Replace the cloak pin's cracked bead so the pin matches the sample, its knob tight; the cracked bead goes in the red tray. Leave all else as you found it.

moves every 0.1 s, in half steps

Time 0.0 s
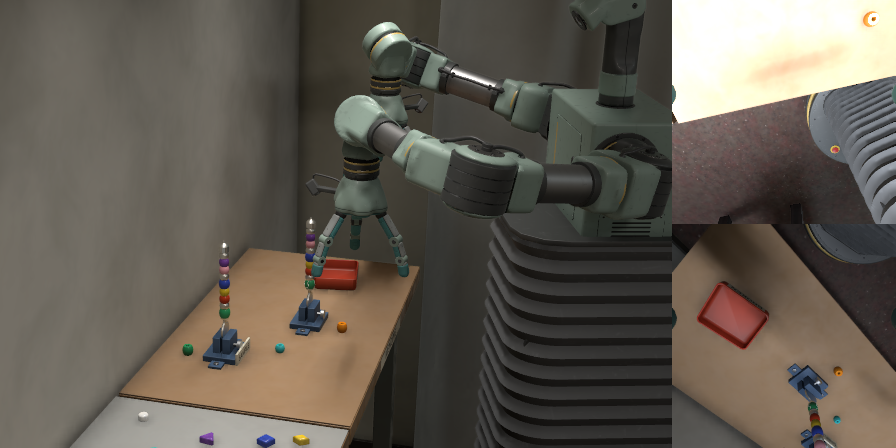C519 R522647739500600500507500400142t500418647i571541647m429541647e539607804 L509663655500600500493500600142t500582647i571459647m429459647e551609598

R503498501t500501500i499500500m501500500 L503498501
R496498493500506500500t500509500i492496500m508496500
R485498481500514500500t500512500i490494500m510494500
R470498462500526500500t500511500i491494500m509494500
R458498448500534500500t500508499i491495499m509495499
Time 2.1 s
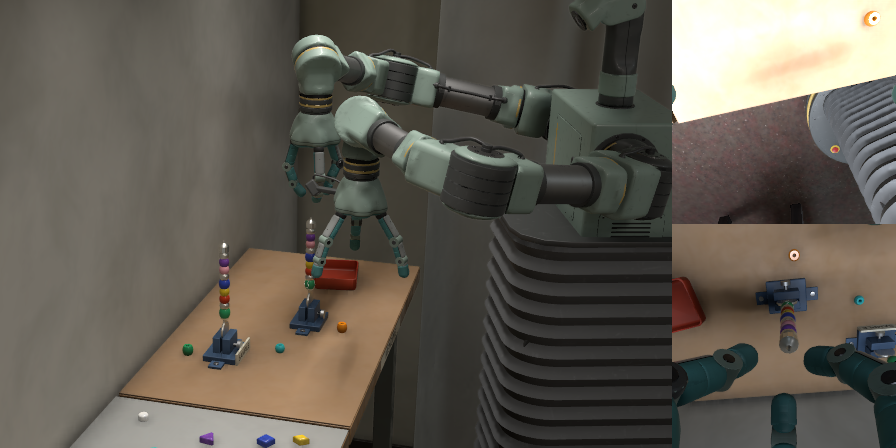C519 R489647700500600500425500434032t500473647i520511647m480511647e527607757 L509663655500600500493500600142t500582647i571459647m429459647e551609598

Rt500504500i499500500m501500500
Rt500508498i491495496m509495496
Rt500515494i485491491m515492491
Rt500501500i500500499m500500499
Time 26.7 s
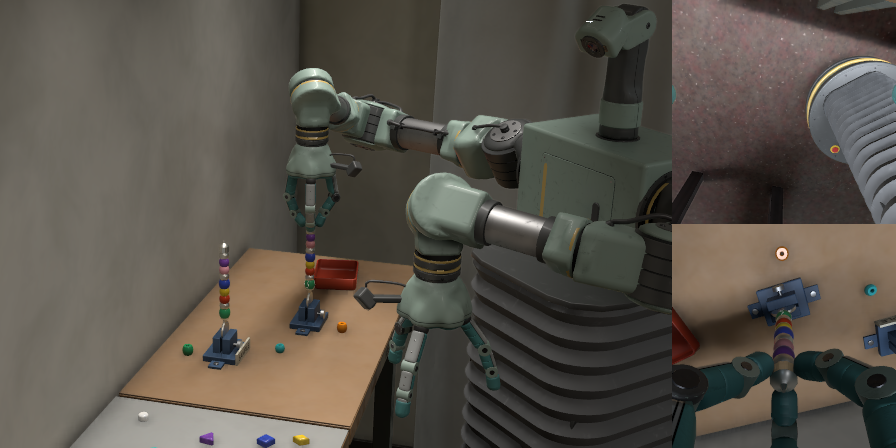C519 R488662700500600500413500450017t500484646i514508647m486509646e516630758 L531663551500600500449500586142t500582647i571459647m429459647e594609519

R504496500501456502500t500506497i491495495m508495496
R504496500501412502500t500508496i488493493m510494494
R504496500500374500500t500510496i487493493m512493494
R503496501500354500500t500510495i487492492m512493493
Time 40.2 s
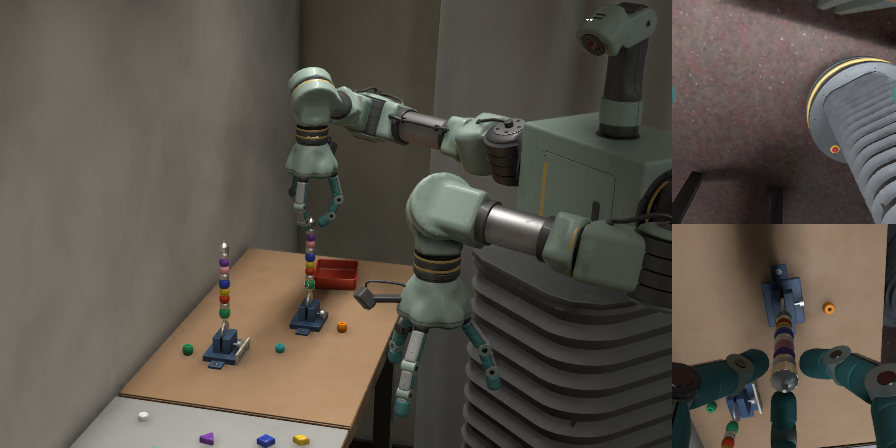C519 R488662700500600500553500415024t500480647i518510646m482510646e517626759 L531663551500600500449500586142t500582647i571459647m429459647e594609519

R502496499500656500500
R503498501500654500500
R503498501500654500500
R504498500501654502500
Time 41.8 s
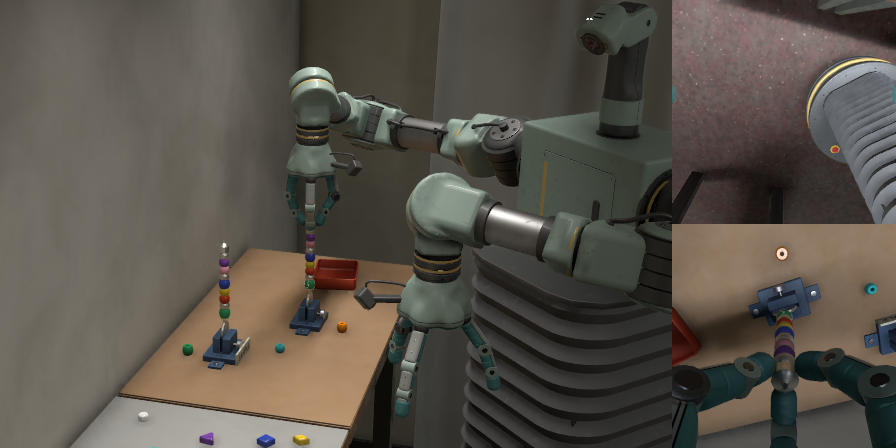C519 R488661700500600500413500451016t500485647i514508646m486508647e516630758 L531663551500600500449500586142t500582647i571459647m429459647e594609519

R503496501500456500500t500510495i488493493m513493493
R503496501500412500500t500514492i483490489m518490488
R503496501500374500500t500512494i485492491m515491490
R504498500500354500500t500513494i484492491m515490490
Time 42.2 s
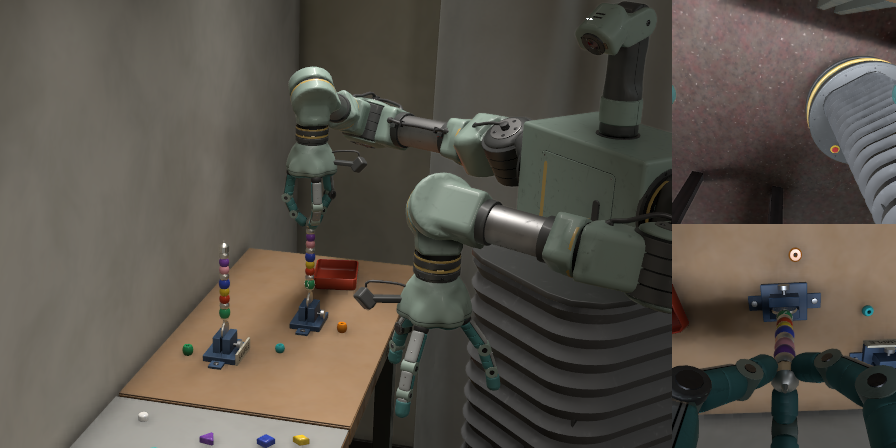C519 R488661700500600500435500424011t500487646i513507645m489507645e516629758 L531663551500600500449500586142t500582647i571459647m429459647e594609519

R504498498500348500500t500514493i482491490m516489490
R504498498500346500500i482491489m516489489
R504496498500344500500
R503496501500344500500i483491490
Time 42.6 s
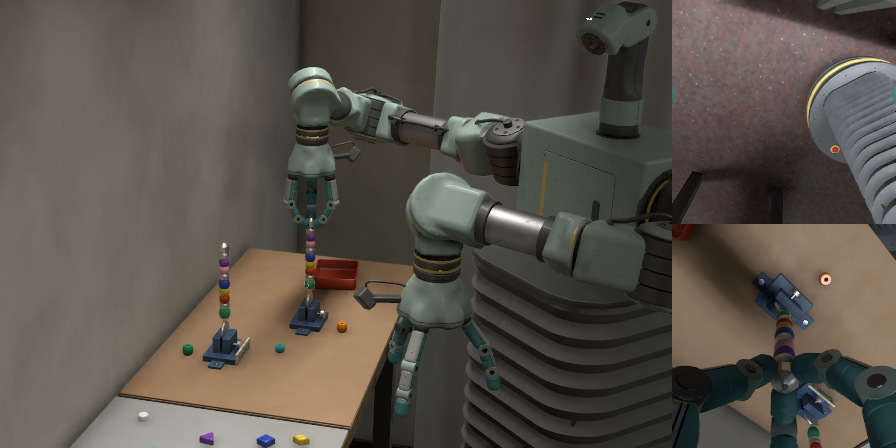C519 R488661700500600500511500401011t500487646i513507645m488507645e517627759 L531663551500600500449500586142t500582647i571459647m429459647e594609519

R504496500500344500500t500513493m516490490
R504498500500346500500
R504498500500346500500
R504496500500346500500
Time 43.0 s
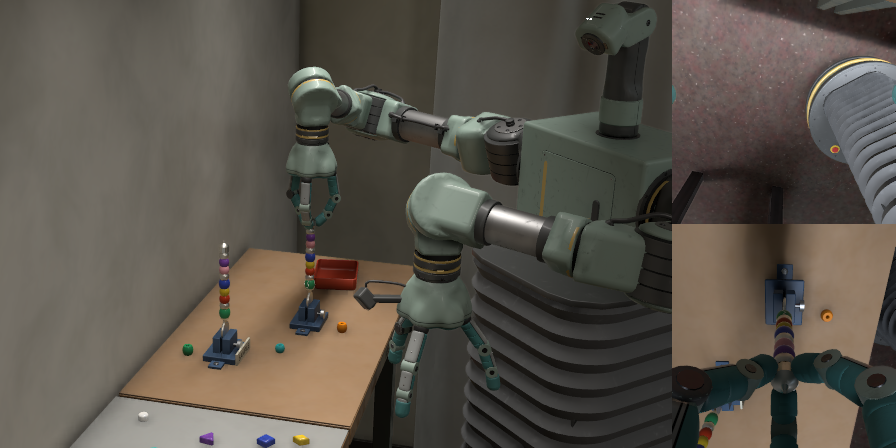C519 R488661700500600500581500442011t500487646i512507645m488507645e517625759 L531663551500600500449500586142t500582647i571459647m429459647e594609519

R504496500500344500500
R504496500500344500500i484492490
R504496500500344500500
R504496500500346500500
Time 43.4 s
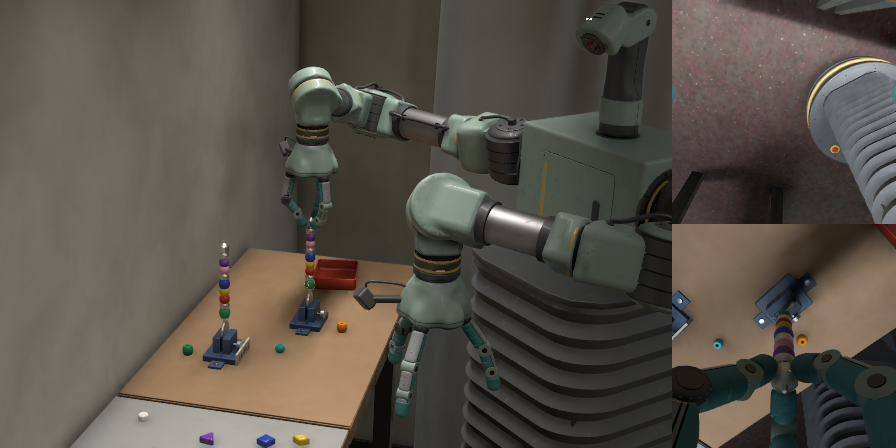C519 R488661700500600500599500511011t500487646i512507645m488507645e517624760 L531663551500600500449500586142t500582647i571459647m429459647e594609519

R503496501500346500500
R503498501500346500500
R503498501500344500500
R504496500500344500500
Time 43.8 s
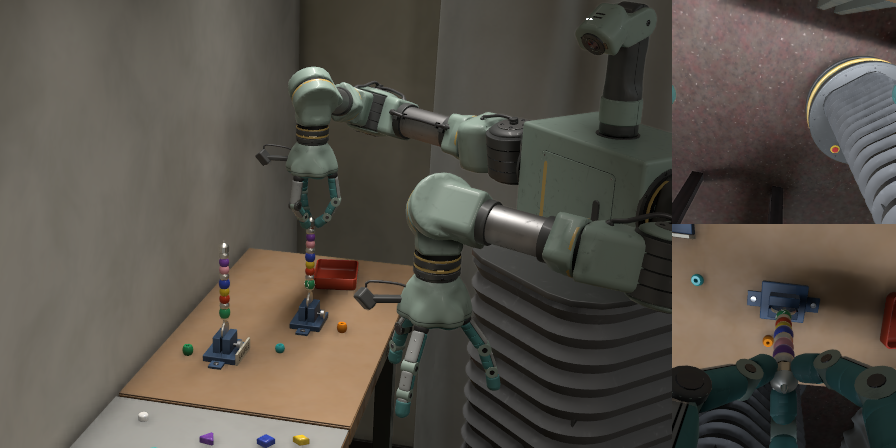C519 R488661700500600500551500586011t500486646i512507645m488507645e518623760 L531663551500600500449500586142t500582647i571459647m429459647e594609519

R503496501500344500500
R503496501500346500500
R503496501500346500500
R502496499500346500500
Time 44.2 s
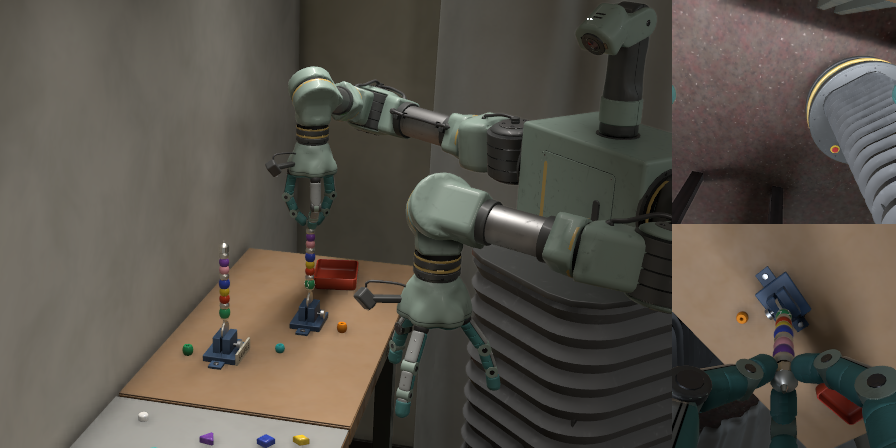C519 R488661700500600500470500596011t500486646i512507645m488507645e518623760 L531663551500600500449500586142t500582647i571459647m429459647e594609519

R503496501500344500500
R502496499500344500500
R503498501500344500500
R504498498500352500500
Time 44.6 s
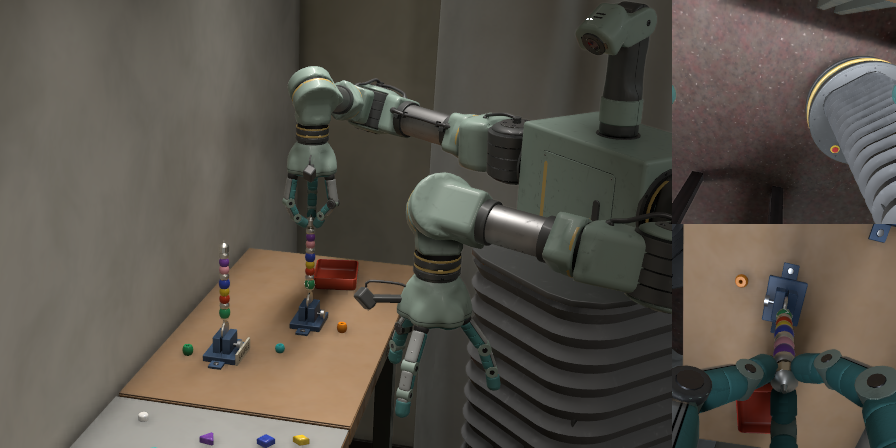C519 R488661700500600500409500542011t500487646i512507645m488507645e518622760 L531663551500600500449500586142t500582647i571459647m429459647e594609519

R504498500500392500500
R504496498500436500500
hold
hold
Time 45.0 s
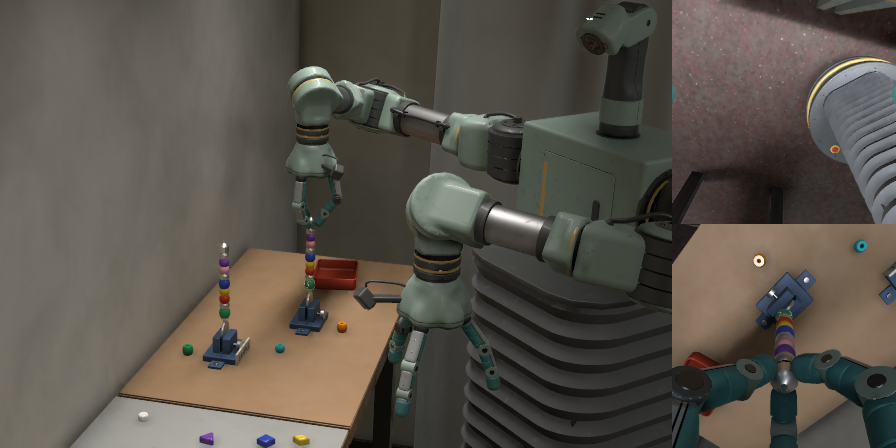C519 R488661700500600500400500496011t500487646i512507645m488507645e518622760 L531663551500600500449500586142t500582647i571459647m429459647e594609519

hold
hold
R503494501
R503492501
hold
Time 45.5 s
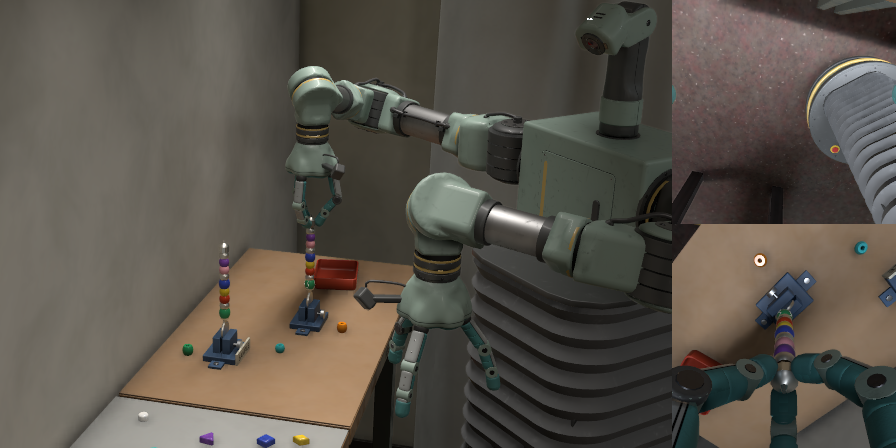C519 R488661700500600500400500495011t500487646i512507645m488507645e518622760 L531663551500600500449500586142t500582647i571459647m429459647e594609519

hold
hold
hold
R504486498500512500500
R501474502501526502500
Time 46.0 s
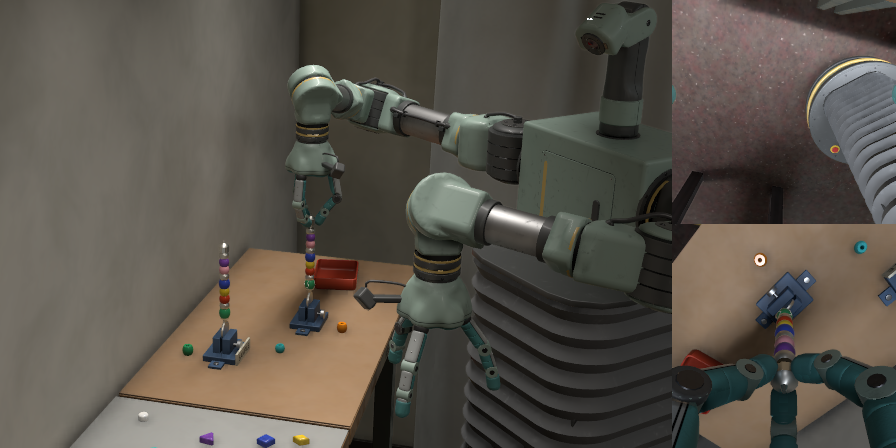C519 R488660700500600500400500496011t500487646i512507645m488507645e518622760 L531663551500600500449500586142t500582647i571459647m429459647e594609519

R492458518501534502500
R479450541501538502500i484491491m515489490
R461460576500538500500
R445480605500540500500
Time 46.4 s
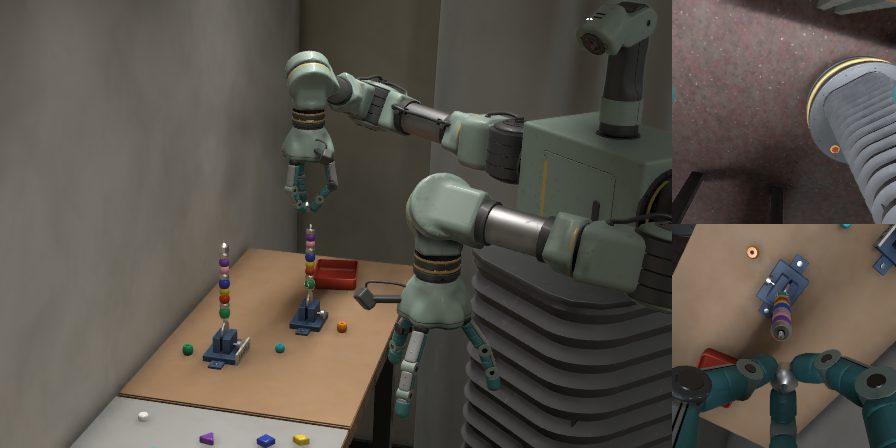C519 R485654705500600500401500515011t500487646i512507645m488506645e519620761 L531663551500600500449500586142t500582647i571459647m429459647e594609519

R436510621500542500500
R434536625500542500500
R437562619500542500500
R441580609501542502500e529516520
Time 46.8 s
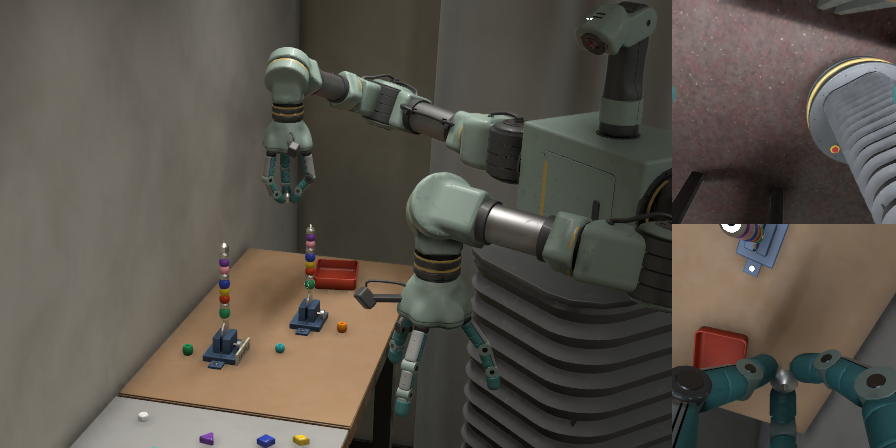C519 R476657721500600500406501534011t500487646i512507645m488506645e526621766 L531663551500600500449500586142t500582647i571459647m429459647e594609519

R448598597501542502500e523516517
R456612586501544502500i485491491m515490491e516516512
R463622570501544502500e508514507
R470632557501546502500e501512502
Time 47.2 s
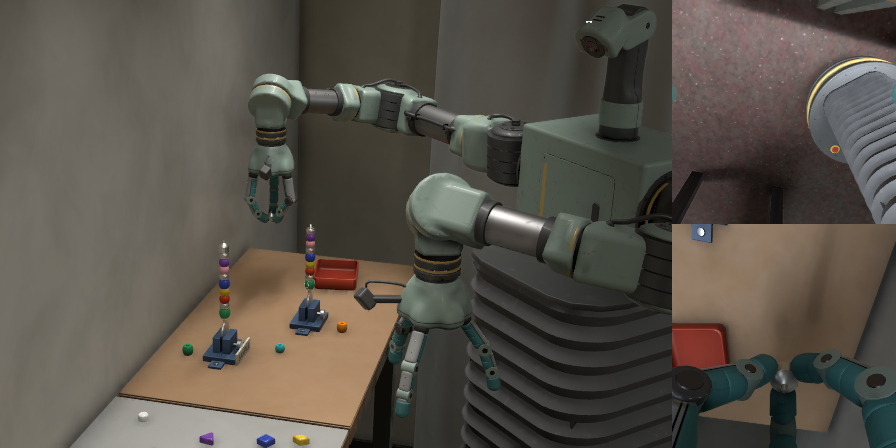C519 R467675738501600500418501557011t500487646i512507645m488506646e529624769 L531663551500600500449500586142t500582647i571459647m429459647e594609519

R479640541501544502500e494512497
R488642527501542502500e488514491
R496634514501534502500t500513493i486492491
R501618506499524503500
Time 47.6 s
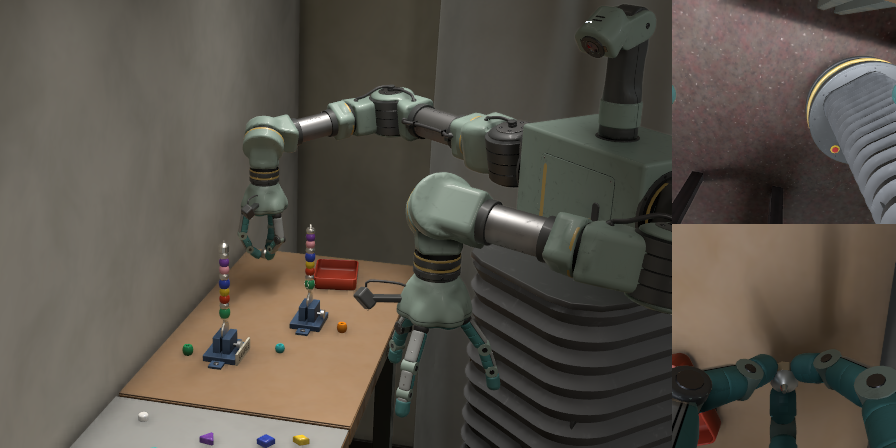C519 R464697744501600500433500575011t500487646i512507645m488506646e528626768 L531663551500600500449500586142t500582647i571459647m429459647e594609519

R503590501499514503500
R503562501
R502534499
hold
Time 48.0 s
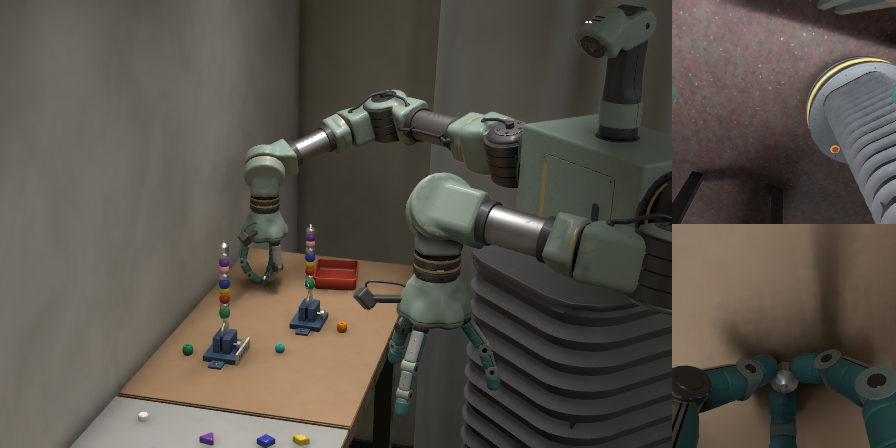C519 R464710744500600500438500579011t500487646i512507645m488506646e526628767 L531663551500600500449500586142t500582647i571459647m429459647e594609519

hold
Rt500514493i484491491m516489490
Ri484490490m517489489
hold
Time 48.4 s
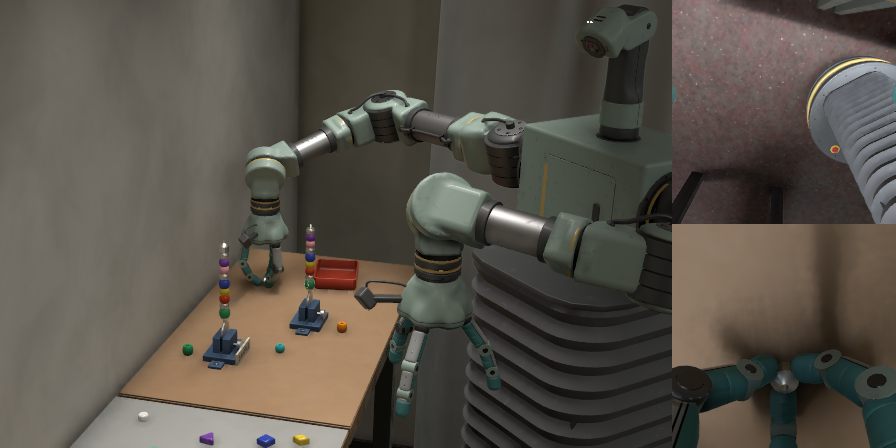C519 R464710744500600500438500579011t500487646i512507645m488507646e526628767 L532663551500600500449500586142t500582647i571459647m429459647e594609519

R502500499500498500500t500507497i492495496m509494495
R502500499500496500500t500499500i499500500m500500501
Rt500498500i501501500m499501500
Rt500497500i502501500m497501500
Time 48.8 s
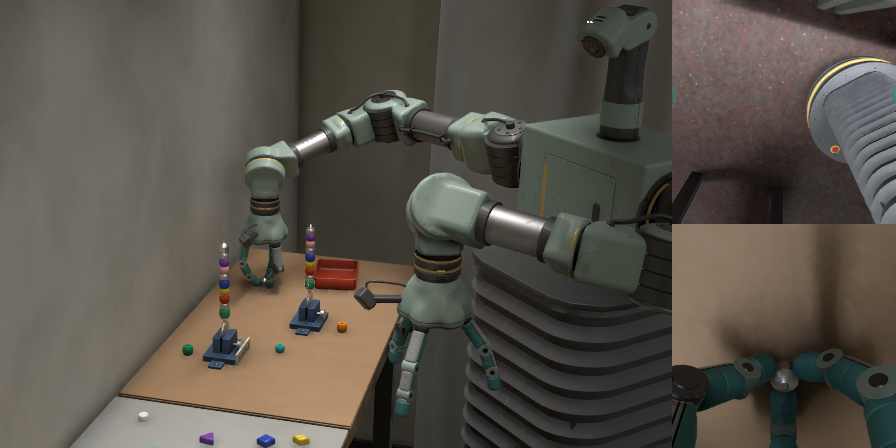C519 R464710744500600500437500578014t500485646i514508646m487507646e526628767 L531663551500600500449500586142t500582647i571459647m429459647e594609519

R502490499500500500500t500497500i503502500m496502500
R502470499500502500500t500494500i504503500m495503500
R502448499t500493501i506504501m494504501
R502432499t500496501i503502501m497502501
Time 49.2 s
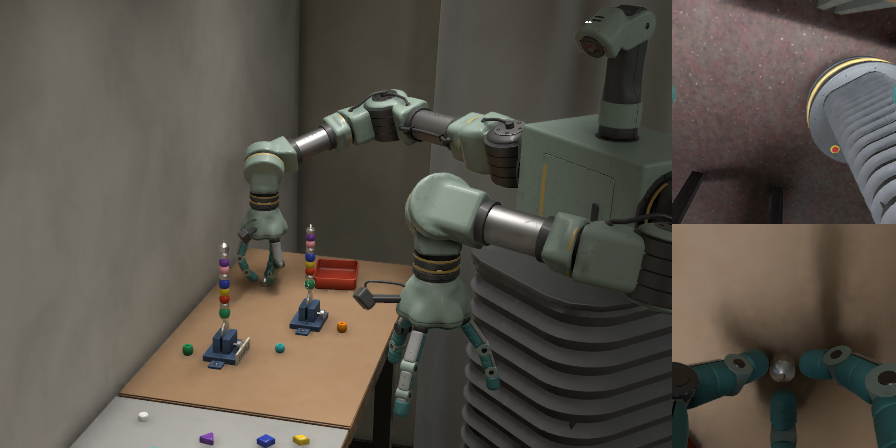C519 R463707744500600500438500578026t500479646i518511646m482510646e527627767 L531663551500600500449500586142t500582647i571459647m429459647e594609519

R504440500
R504458500
hold
hold
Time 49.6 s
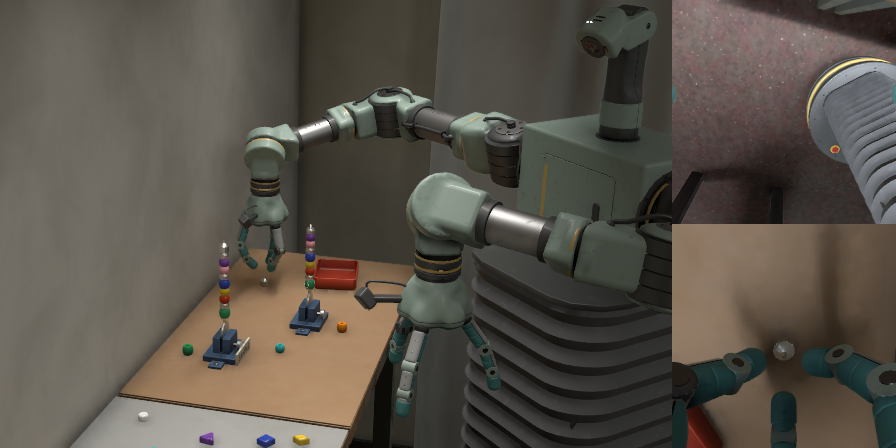C519 R464700744500600500438500578027t500478647i519511647m481511647e528626768 L531663551500600500449500586142t500582647i571459647m429459647e594609519

hold
hold
Rt500499500m499501500
Rt500491503i507504503m492505503
Rt500472506i524514506m476514506
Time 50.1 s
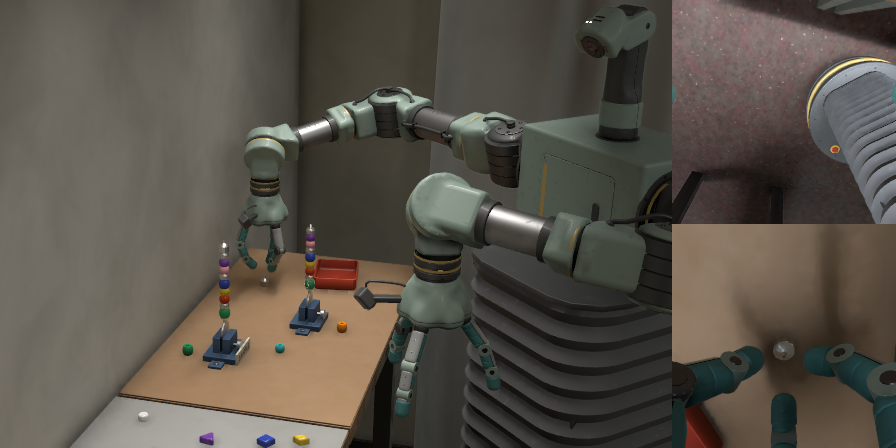C519 R464700744500600500438500578036t500473648i522513648m477513648e528626768 L531663551500600500449500586142t500582647i571459647m429459647e594609519

Rt500453503i541524503m459524503
Rt500452497i544525497m457525497
Ri531518494m469518494
Rt500482495
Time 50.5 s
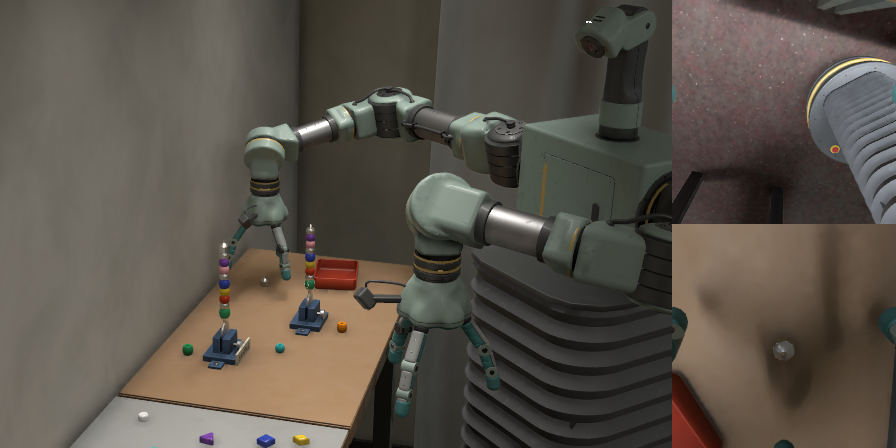C519 R463700744500600500438500578139t500422648i567539648m433539648e528626768 L531663551500600500449500586142t500582647i571459647m429459647e594609519

hold
hold
Rt500501500
R502494499t500508500i496498500m504498500
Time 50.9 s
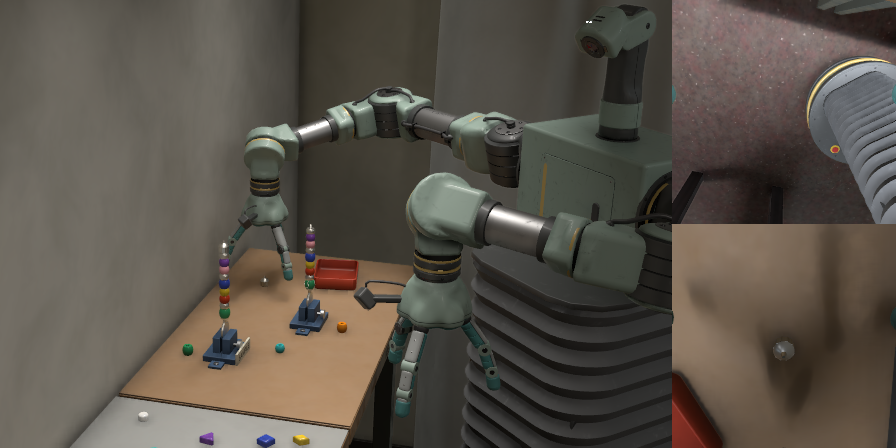C519 R464700744500600500438500578142t500418647i570541647m429541647e528626768 L531663551500600500449500586142t500582647i571459647m429459647e594609519

R502480499500504500500t500514500i490494500m510494500
R502464499501510502500t500512500i490494500m510494500
R504452498501524502500t500509499i491495499m509495499
R505446497500536500500t500506500i491495499m509495499
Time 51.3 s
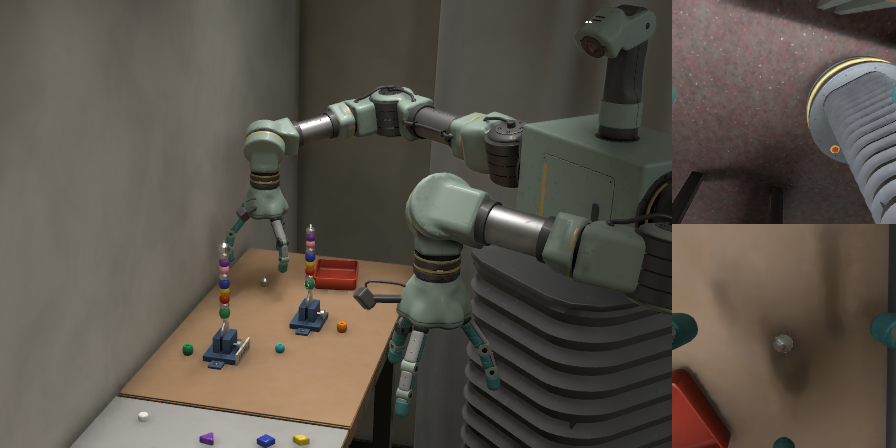C519 R463696744499600500443500582118t500433646i558534647m442534647e529625769 L531663551500600500449500586142t500582647i571459647m429459647e594609519

R506446494500546500500t500505500i491495500m509495500
R507446492500550500500t500505500i490494500m510494500
R509448491500552500500t500506500i489494500m511494500
R509448488500552500500t500507500i490494500m510494500
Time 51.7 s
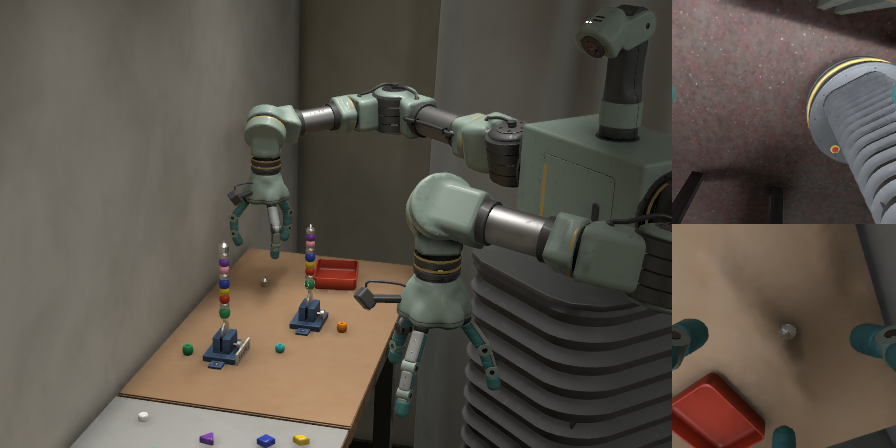C519 R464688742500600500467500594095t500439647i546527647m454527647e530625769 L531663551500600500449500586142t500582647i571459647m429459647e594609519

R510448485500550500500t500508500i490494499m510494499
R513448482500550500500t500509500i490494495m510494495
R514450479500550500500t500509500i490494492m510494492
R515450478500552500500t500509500i488493487m512493487
